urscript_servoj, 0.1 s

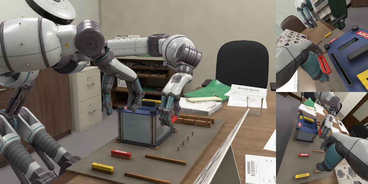R joints 146 70 -101 105 116 -64 -30, 702 -315 965, -1 -1 -100, 47 88 -2, 62, tips 21 17 153, 33 99 154, 9 99 155. L joints 131 27 -95 84 118 -58 -42, 786 -73 875, 0 0 -100, 4 100 0, 88, tips 21 -3 153, 33 -113 155, 9 -111 155. Torso joints 275. Base. Camera 1177 -1154 1223, -43 88 -21, 90 44 -1
servoj([2.5430, 1.2165, -1.7560, 1.8320, 2.0243, -1.1136, -0.5242]) # right
rq_move(123) # right
set_thumb([0.021, 0.017, 0.153]) # right
set_index([0.033, 0.099, 0.154]) # right
set_middle([0.009, 0.099, 0.155]) # right
servoj([2.2849, 0.4658, -1.6566, 1.4701, 2.0642, -1.0133, -0.7417]) # left
rq_move(66) # left
set_thumb([0.021, -0.003, 0.153]) # left
set_index([0.033, -0.113, 0.155]) # left
set_middle([0.009, -0.111, 0.155]) # left
set_torso([0.275])
set_base([0.000, 0.000, 0.0000])

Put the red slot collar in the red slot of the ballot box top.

servoj([2.5416, 1.2167, -1.7568, 1.8326, 2.0234, -1.1121, -0.5246]) # right
set_thumb([0.021, 0.017, 0.154]) # right
servoj([2.3423, 0.4739, -1.6312, 1.4901, 2.0944, -1.0618, -0.7110]) # left
rq_move(98) # left
set_thumb([0.021, -0.013, 0.154]) # left
set_index([0.033, -0.108, 0.156]) # left
set_middle([0.009, -0.107, 0.154]) # left
set_base([0.000, 0.000, 0.0001])
